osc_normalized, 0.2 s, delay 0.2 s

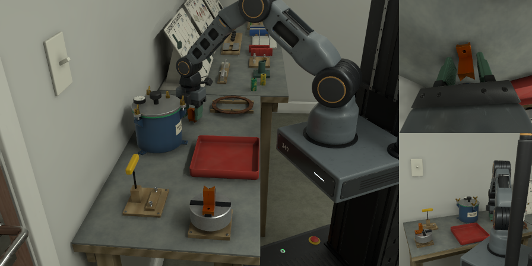R 356 -400 30, 0 0 -100, -64 77 0, 44. Base. Camera 783 845 679, -30 -82 -48, -93 36 -4

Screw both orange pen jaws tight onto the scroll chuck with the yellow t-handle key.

[0.000, -0.001, -0.003, 0.000, 0.000, -0.007, 0.91, 0.000, 0.000, 0.000]
